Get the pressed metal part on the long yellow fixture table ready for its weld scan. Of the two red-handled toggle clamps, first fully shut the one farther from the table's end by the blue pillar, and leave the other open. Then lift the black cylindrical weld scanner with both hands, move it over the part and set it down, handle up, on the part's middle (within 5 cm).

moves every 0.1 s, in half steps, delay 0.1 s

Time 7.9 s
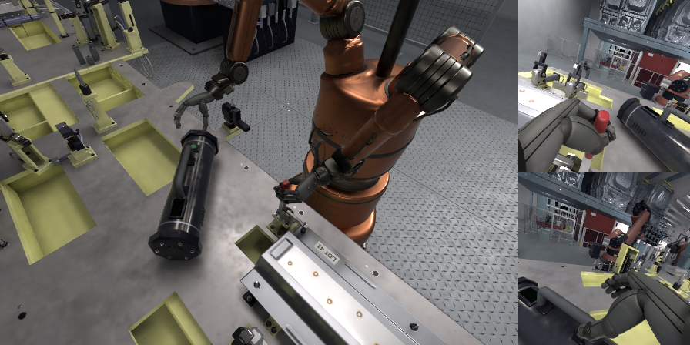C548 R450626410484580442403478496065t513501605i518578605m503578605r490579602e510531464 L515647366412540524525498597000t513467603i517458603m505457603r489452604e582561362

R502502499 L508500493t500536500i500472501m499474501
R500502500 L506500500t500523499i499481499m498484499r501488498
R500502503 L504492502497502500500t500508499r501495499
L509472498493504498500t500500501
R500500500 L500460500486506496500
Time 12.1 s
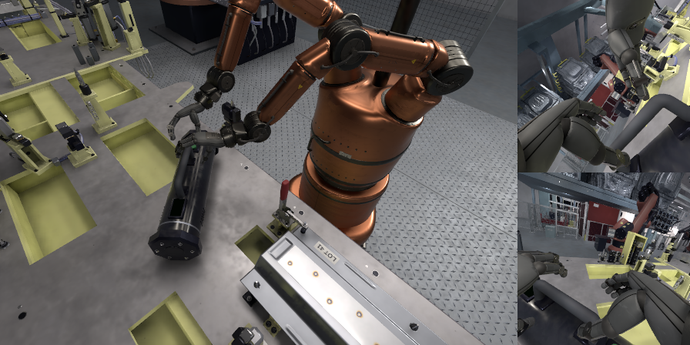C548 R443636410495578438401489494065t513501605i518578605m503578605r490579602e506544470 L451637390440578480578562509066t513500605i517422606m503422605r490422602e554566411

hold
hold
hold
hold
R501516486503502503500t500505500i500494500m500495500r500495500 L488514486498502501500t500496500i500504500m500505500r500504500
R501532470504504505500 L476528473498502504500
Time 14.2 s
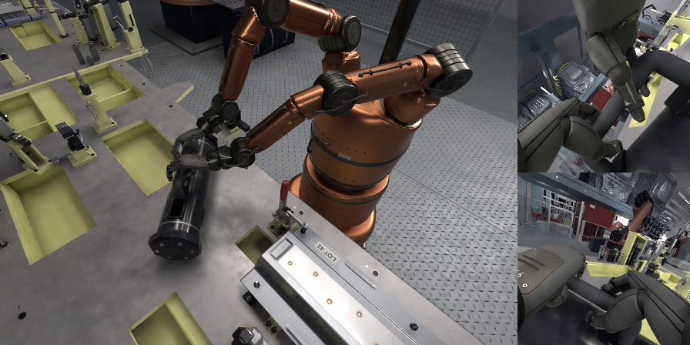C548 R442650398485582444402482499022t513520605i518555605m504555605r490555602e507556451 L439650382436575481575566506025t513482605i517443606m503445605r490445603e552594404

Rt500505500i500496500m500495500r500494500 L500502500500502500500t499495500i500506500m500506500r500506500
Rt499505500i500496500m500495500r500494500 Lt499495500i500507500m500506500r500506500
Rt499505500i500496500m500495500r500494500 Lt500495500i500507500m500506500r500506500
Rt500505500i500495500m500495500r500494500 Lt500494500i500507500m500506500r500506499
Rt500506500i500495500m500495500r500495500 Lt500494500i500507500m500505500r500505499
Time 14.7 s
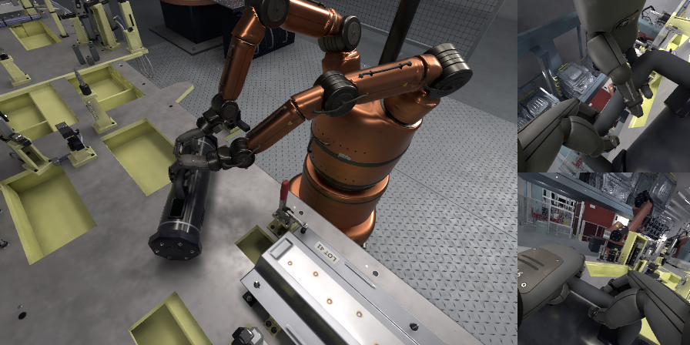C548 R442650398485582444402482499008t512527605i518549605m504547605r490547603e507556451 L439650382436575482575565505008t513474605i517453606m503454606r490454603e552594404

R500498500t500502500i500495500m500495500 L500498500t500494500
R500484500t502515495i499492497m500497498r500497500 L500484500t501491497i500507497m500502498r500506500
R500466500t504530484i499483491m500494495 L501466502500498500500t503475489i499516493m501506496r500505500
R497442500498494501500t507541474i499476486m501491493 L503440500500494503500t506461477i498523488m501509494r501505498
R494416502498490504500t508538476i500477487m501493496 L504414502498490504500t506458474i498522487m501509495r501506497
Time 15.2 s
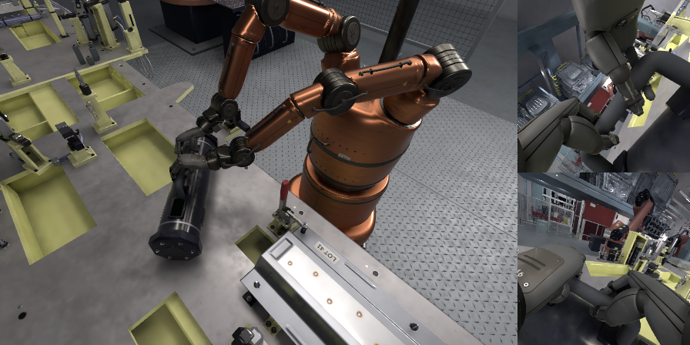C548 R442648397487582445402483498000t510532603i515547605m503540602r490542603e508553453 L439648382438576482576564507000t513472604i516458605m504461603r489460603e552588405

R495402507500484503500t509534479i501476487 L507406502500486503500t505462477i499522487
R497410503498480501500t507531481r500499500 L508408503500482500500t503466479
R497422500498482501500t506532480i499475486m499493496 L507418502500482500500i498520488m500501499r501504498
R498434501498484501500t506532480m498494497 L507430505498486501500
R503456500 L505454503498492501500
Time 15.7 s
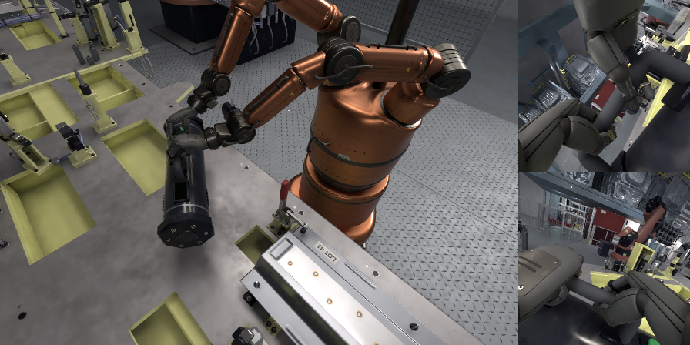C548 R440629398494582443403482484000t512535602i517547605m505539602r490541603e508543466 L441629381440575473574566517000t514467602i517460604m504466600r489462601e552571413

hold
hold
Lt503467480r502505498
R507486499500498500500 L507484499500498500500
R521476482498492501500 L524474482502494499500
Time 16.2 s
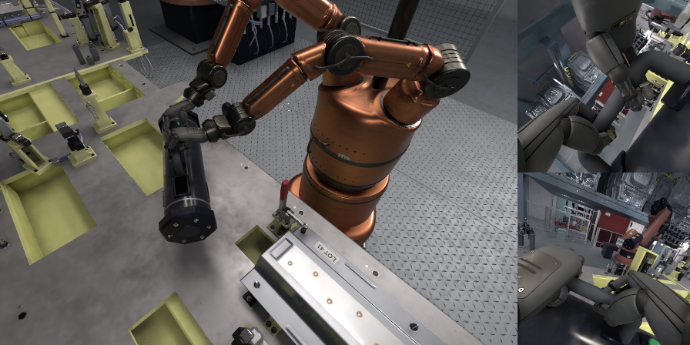C548 R440626398495582442403482482000t511535602i517547605m503538602r490540603e508542467 L441626381440574471573566518000t514467602i517460604m504466600r490462601e552570414

R535462461498488501500 L543462465502490499500
R552452444498482501500 L560448447500484500500
R560446434498478501500 L571442438500480497500
R563446432498478501500t508531481i499475486r501497498 L574442435500480497500
R566446429498480501500 L575444434500480497500t502467480r501505497
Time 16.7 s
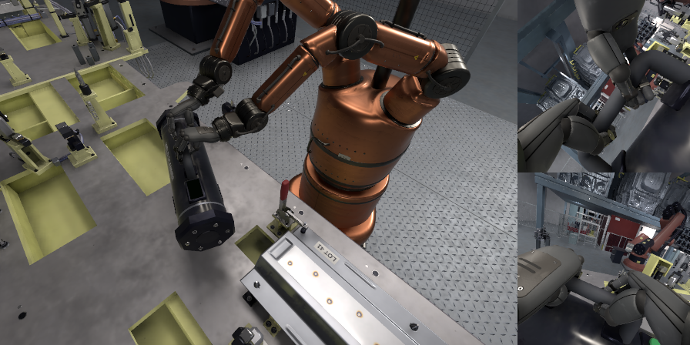C548 R451617384503581441407481469000t511535602i517547605m503538602r490540603e512538466 L454616368444575463570566528000t514467602i517460604m504466600r490462602e558554412

R569452427498480501500 L578452431502482496500i498519489r501506497
R570458425498480501500r500497498 L580458430503482497500
R572468424498482501500 L581468429502484499500e534456481
R574476424498484501500 L581474429500486497500r502506497
R577482424498486501500 L583480428503486497500
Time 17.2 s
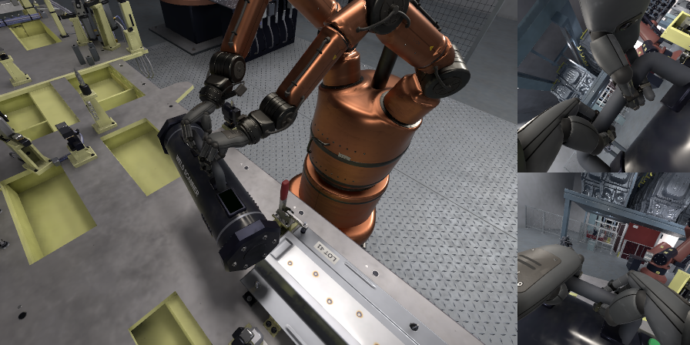C548 R469607363513580442414480453000t512535602i517547605m503538602r490536600e518536457 L474607348451575456565565539000t514467602i517460604m504466600r489463601e567541406

R577486424497486503500 L583486428503488497500
R579492423497488503500 L583492428503490497500t502467481
R579494423498490501500t507530481i499474486r500500501 L583492428502490499500r502507496
R579494426498490501500 L584492429502492499500
R581494426498492501500 L584492429503492497500
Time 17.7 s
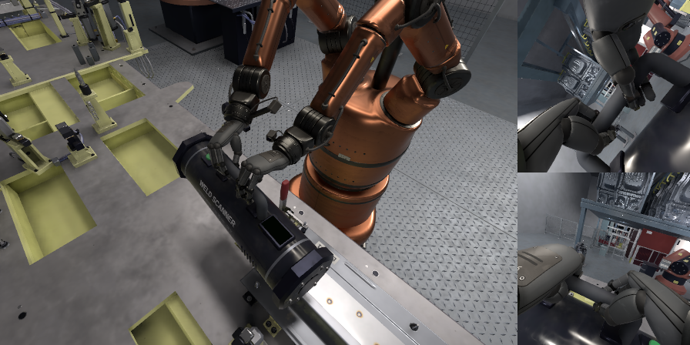C548 R489606341519580442420478444000t512535602i517547605m503537602r490537600e528539442 L496606327457576452561564547000t513467602i517460604m504466600r489463601e578536393

R580496427498494501500t507530482r500501500 L584494429503494497500
R583496428497494503500 L584494429503494497500
R581496429497496503500 L585496431
R583496430m501496497r501498499 L585496431
R584498432498500501500 L585496431e548502455
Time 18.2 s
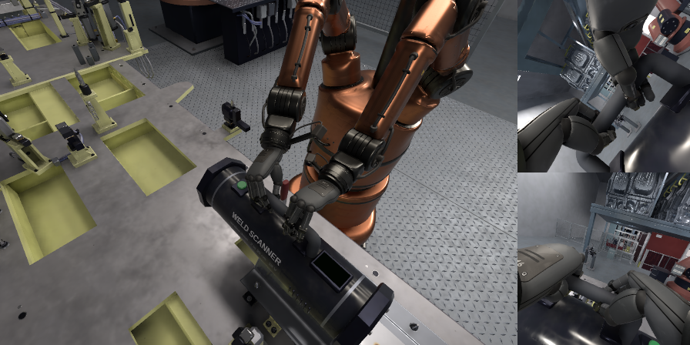C548 R511607320522579442423477440000t512536602i517547605m503537602r490538601e545545426 L519607306460577451560563550000t513467602i517460604m504466600r489464601e591534379

R584498432r501497498 L585496431
R581498434 L584496432
R581498434 L584496435r503507496
R576500447498500501500i499474485r500501500 L580500446
R568506462 L572504461
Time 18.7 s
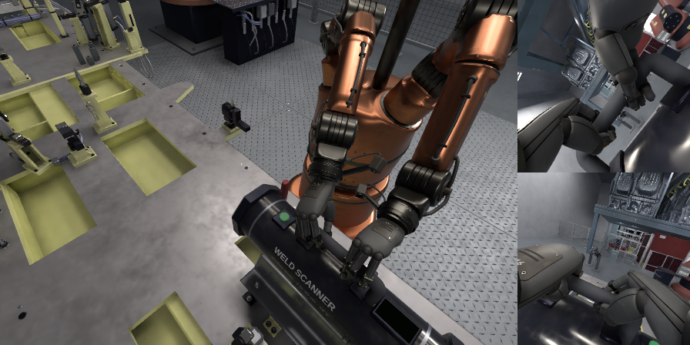C548 R534609300522579442424477440000t512536602i517547605m503537601r491535599e565559413 L541609286460577451560563550000t513467602i517461604m504466600r490464601e604537368

R556512485 L559512485t501467481r502506496
R542516506t506529483i499475486m501497498 L545516506
R521506511 L523508511
L508498509
hold
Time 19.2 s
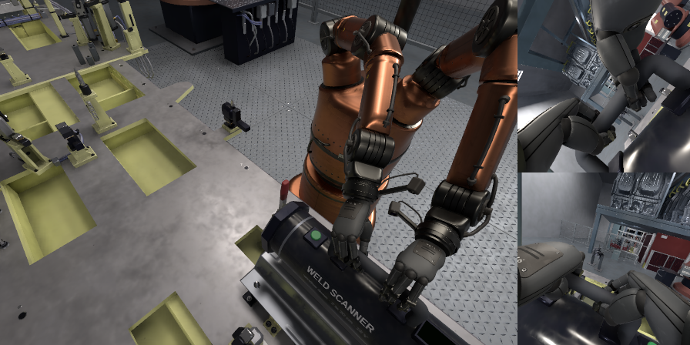C548 R546614296522579442423477440000t513536602i517547604m503537601r491536599e573563411 L553614283460577451560563550000t513467602i517461604m504466600r490464600e608539364

hold
R497504505501498502500 L500504506503498500500r502505497
R497518505501496502500m501496497 L500518506504496502500
R495524504501496502500 L497526505506496500500r501504498
R495520504500498503500 L498522504r499501498
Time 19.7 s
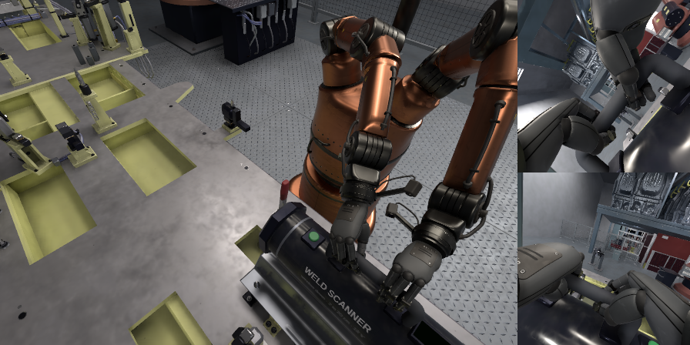C548 R545618296522579443425477438000t513535602i517547604m504537601r491536599e571566410 L553618283460578452558563552000t513467602i517460604m504466600r492464600e606542363

R498514507500498503500 L501516507
R501510507 L502512506500498500500r500503498
R501506507 L502508506r501502499
R501504507t505528484i499474486m500495497 L502504506502500499500
R500502506 L502502506r501503498
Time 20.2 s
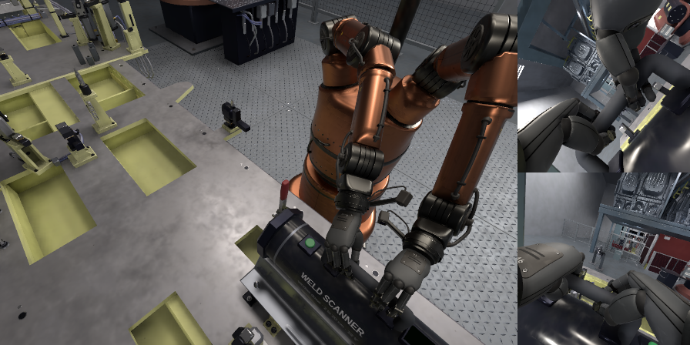C548 R544624296522580444425476438000t513535602i517547604m504537601r491537599e571569409 L552624283460578452557562553000t513467602i517460604m504466600r491463599e604545361

R500502506 L502502506r500502499
R502502506 L502502506
R501502504
hold
Ri498475486m499494496 Lr501503498
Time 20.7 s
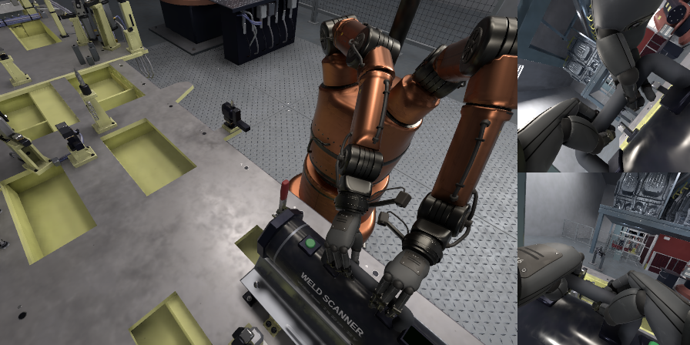C548 R544624297522580443426476438000t514535602i517546604m505537601r491537599e571570409 L553625283460578452557562554000t513466602i518460604m504466600r490463599e604546361

R498508501t503522489i499481490m499495496 L498506501t501475487i498515492r500502499
Rt501508497i499493497m500499499 Lt500491497i499505498m500501500r500501500
R500506503t500499500i500501500m500502500r500501500 L500504503t500501500i500499500m500499500r500499500
R500504503t500497500i500503500m501504501r500504500 Lt500503500i500497500m501497500r500497500
R500502503t499495500i500504500m501505501r500506500 L501502504500500500500t499505500i500496500m501494501r500496500
R500500503t498480501i500517500m502520503r500524502 Lt499520501i501482500m503477504r499481502
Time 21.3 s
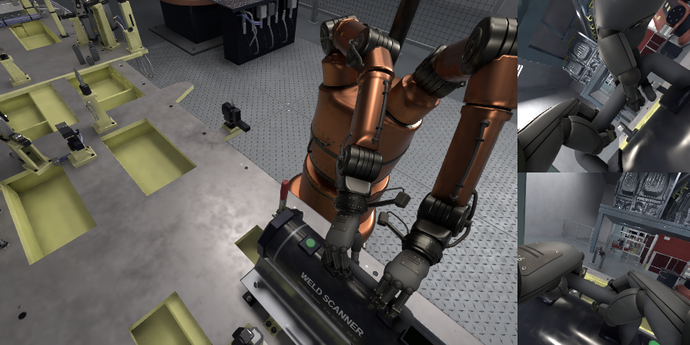C548 R544625297522580444426476438000t515534602i518549604m505539601r491539599e570570409 L552625283460578452557562553000t514468602i518457605m505465600r490461599e604546361

R500498503t498470502i500528500m501533504r499535503 L503500503t498531502i501473501m501465505r499470503
Ri500523501m500526504r499530502 Lt499524501i501476501m500469504r499468502
R498498504m498519501 L503498503i500482500
R496490511t500494500m498510500r500507500 L507490508t500504500i499490499m497490500
R496478520m498506500r500503500 L512480514r500496500
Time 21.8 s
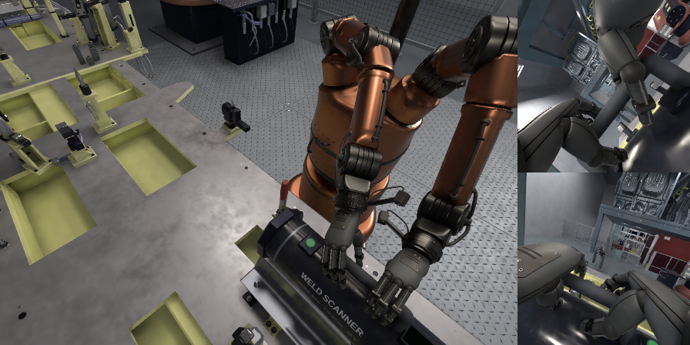C548 R544624298522580444426476438058t513504604i518577606m505572605r490575602e570567410 L553624284460578452557562553056t513497604i519427606m506428605r489426602e605545362

R495466531 L519470518i499498500e513466518
R496458544m499501500 L527464522
R495454558 L534454524
R500454567 L541450525
R504458568e512422548 L542452524
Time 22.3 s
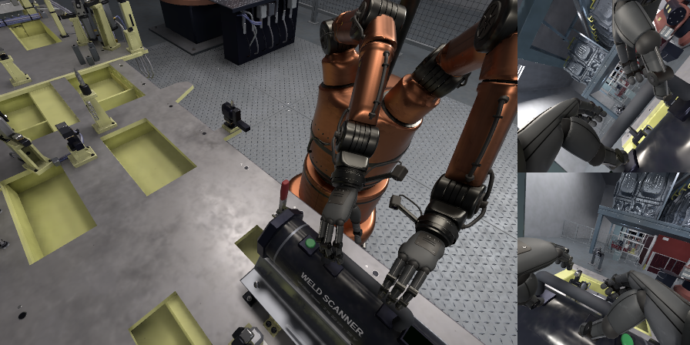C548 R542613309522580443426476438062t513502604i518577606m504576605r490577602e570547418 L560614289460578452557562553061t513498604i518424605m504424605r489423602e612534368

R504466565e514434546 L540456521
R506474559e508446543 L536462514
R505478551e506454540 L533468511
R506484543e506464532 L529476509
R505488533e504472526 L524480506
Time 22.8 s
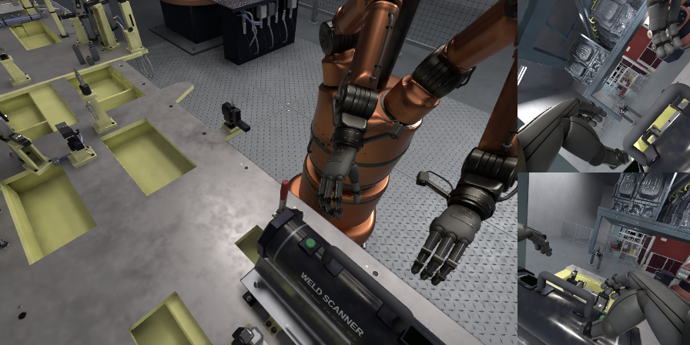C548 R544605325522580443426476438062t513502604i518577606m503576605r490577602e573533429 L570603294460578452557562553061t513498604i517424605m504424605r489423602e622526374

R505494517e502484514 L514490504
hold
hold
hold
hold
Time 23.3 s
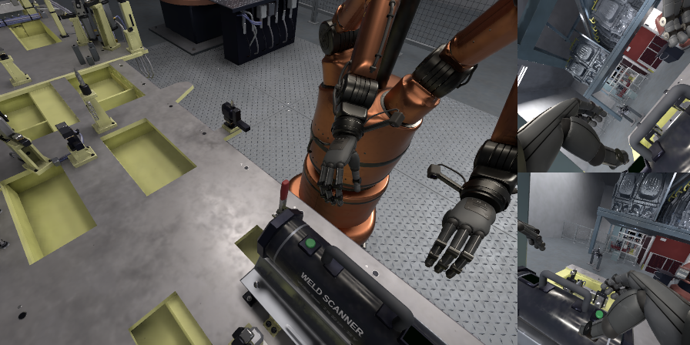C548 R544603328522580444426476438062t513502604i518577606m503576605r490577602e573531431 L572601294460578452557562553061t513498604i517424605m504424605r489423602e624524375

hold
hold
hold
hold
hold
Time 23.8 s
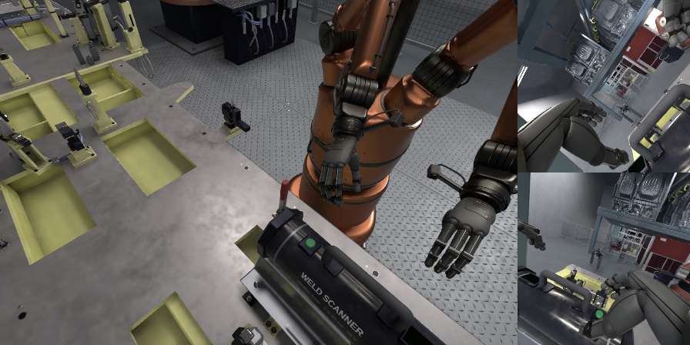C548 R544603328522580444426476438062t513502604i518577606m503576605r490577602e573531431 L572601294460578452557562553061t513498604i517424605m504424605r489423602e624524375

hold
hold
hold
hold
hold
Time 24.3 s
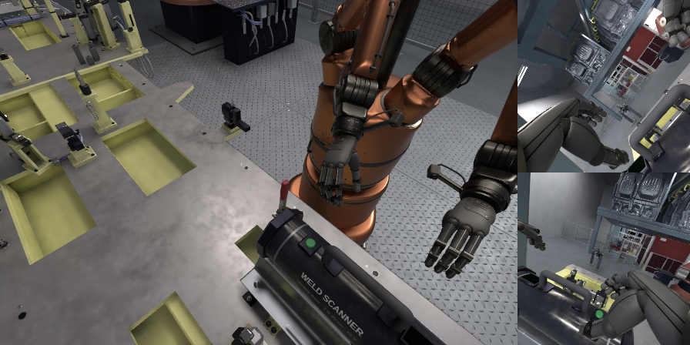C548 R544603328522580444426476438062t513502604i518577606m503576605r490577602e573531431 L572601294460578452557562553061t513498604i517424605m504424605r489423602e624524375

done
